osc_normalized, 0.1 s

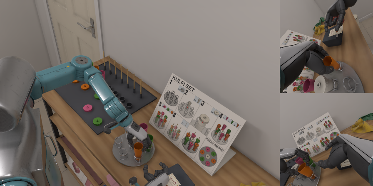R 517 -87 143, 10 93 -34, 99 -11 0, 29, tips 15 16 124, 15 77 125, 6 43 74. L 491 44 113, 1 -1 -100, -81 59 -1, 35, tips 14 -21 124, 21 -71 125, 4 -71 125. Base. Camera 275 -646 1083, 23 71 -67, 95 -30 1

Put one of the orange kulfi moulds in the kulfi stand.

[0.000, 0.000, 0.000, 0.000, 0.000, 0.000, 0.39, 0.000, 0.000, 0.000, 0.000, 0.000, 0.000, 0.000, 0.000, 0.000, 0.001, 0.001, -0.009, 0.000, 0.000, 0.000, 0.57, 0.000, 0.000, 0.000, 0.000, 0.000, 0.000, 0.000, 0.000, 0.000, 0.000, 0.000, 0.000]
